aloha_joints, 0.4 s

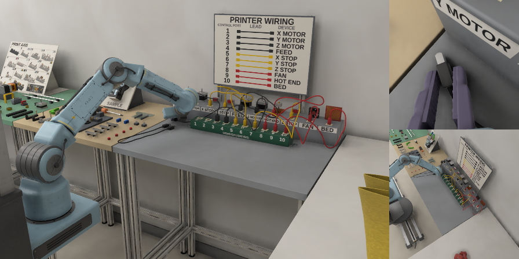R joints -4 54 -37 77 65 84 42, 747 -53 865, 49 59 -64, 77 -64 -1, 17. Torso joints 399. Base. Camera -639 -989 1419, 80 49 -34, 52 -86 -1
[-0.073, 0.948, -0.650, 1.349, 1.134, 1.466, 0.740, 0.23, 0.399, 0.000, 0.000, 0.000]

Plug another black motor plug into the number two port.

[-0.067, 0.945, -0.638, 1.360, 1.150, 1.470, 0.724, 0.09, 0.399, 0.000, 0.000, 0.000]
